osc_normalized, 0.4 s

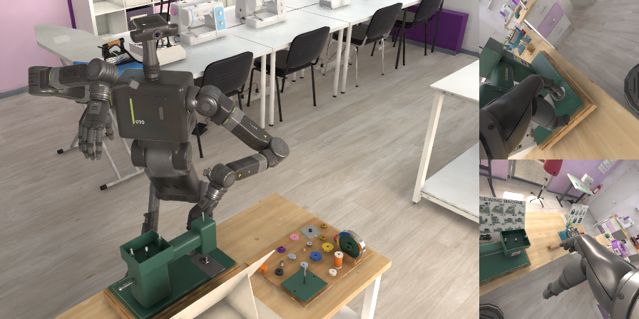R 504 9 535, 0 0 -100, 100 0 0, 96, tips 15 -12 123, 21 106 124, 4 106 125, -13 107 122, -28 104 102. L 349 257 115, 5 8 -100, -66 75 3, 44, tips 16 -17 124, 23 -76 125, 6 -76 125, -10 -40 66, -21 -39 59. Base. Camera 1722 621 1280, -84 -14 -52, -16 99 -1

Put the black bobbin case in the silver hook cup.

[-0.003, 0.001, 0.001, 0.000, 0.000, 0.000, -1.00, 0.000, 0.000, 0.000, 0.000, 0.000, 0.000, 0.000, 0.000, 0.000, 0.000, 0.000, 0.000, 0.000, 0.000, 0.000, -0.301, 0.479, 0.102, 0.039, 0.203, 0.290, 0.06, -0.006, 0.006, 0.000, 0.000, -0.009, 0.000, 0.000, 0.000, 0.000, -0.001, 0.000, 0.008, 0.000, 0.000, 0.000, 0.000, 0.000, 0.000]
